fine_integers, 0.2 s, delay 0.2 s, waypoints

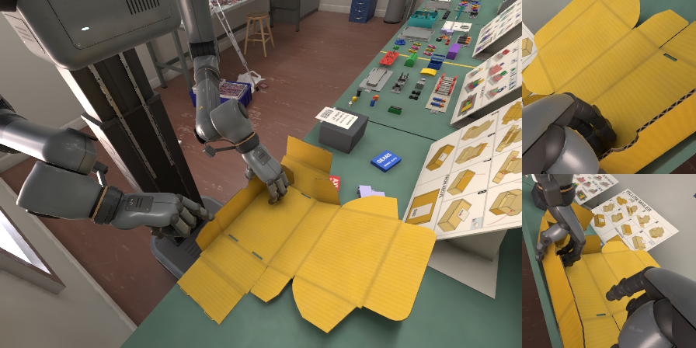R 356 -170 910, 17 14 -98, 71 67 22, 67, tips 17 -10 123, 29 103 124, 6 44 75, -13 40 67. L 392 52 819, -3 -1 -100, -100 1 3, 43, tips 17 -18 123, 26 -78 124, 6 -77 124, -15 -75 121. Base. Camera 664 -266 1347, -45 51 -73, 80 60 -6
35565,-17013,90954,12079,27785,2991,6667,1661,-967,12258,2879,10344,12433,560,4357,7504,-1308,4014,6720,39236,5214,81889,21880,-22151,-166,4283,1714,-1805,12298,2637,-7771,12392,560,-7705,12362,-1511,-7521,12120,0,0,0

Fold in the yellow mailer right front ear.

36363,-16410,88454,11780,26829,3428,3760,1670,898,11483,2691,8233,11392,560,4356,7492,-1261,3989,6763,38835,5413,80889,21721,-22035,-614,4811,1704,-1457,12339,2637,-7870,12504,560,-7908,12475,-1554,-7495,12117,-10,0,-6
